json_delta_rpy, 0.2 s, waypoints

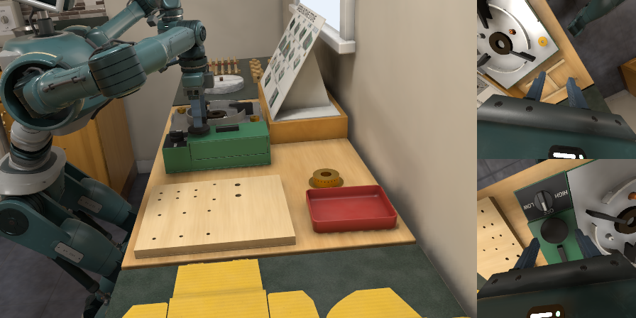R 401 -172 129, 0 0 -100, 16 99 0, 70. L 353 139 213, -1 0 -100, -59 81 0, 42. Base. Camera 407 -1280 506, 7 91 -41, 99 -11 -8

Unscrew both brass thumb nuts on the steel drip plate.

{"right": {"position": {"x": 14.8, "y": 8.6, "z": 18.0}, "rotation": {"roll": 0.0, "pitch": 0.0, "yaw": -16.5}}, "left": {"position": {"x": -0.8, "y": -5.6, "z": -6.0}, "rotation": {"roll": 0.0, "pitch": 0.0, "yaw": -1.0}}, "base": {"forward": -0.2, "left": -0.1, "turn_left": 0.0}}
